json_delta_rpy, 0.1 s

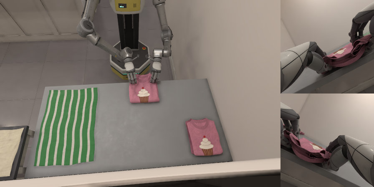R 780 21 835, 66 18 -73, 75 -2 66, 26, tips 15 29 134, 24 70 135, 6 72 135, -11 69 131. L 782 159 830, 65 -20 -73, -74 2 -67, 2, tips 16 -37 136, 26 -55 136, 10 -57 138, -11 -52 131. Base. Camera 1388 -8 1844, -44 6 -89, 7 100 3

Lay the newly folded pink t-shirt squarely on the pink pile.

{"right": {"grip": 0.17, "thumb": {"thumb_x": 0.2, "thumb_y": 2.0, "thumb_z": 0.3}, "index": {"index_x": 0.0, "index_y": -1.2, "index_z": 0.0}, "middle": {"middle_x": 0.0, "middle_y": -1.2, "middle_z": 0.0}, "ring": {"ring_x": 0.0, "ring_y": -1.2, "ring_z": 0.0}}, "left": {"position": {"x": -0.2, "y": 0.5, "z": 2.4}, "grip": 0.00}}
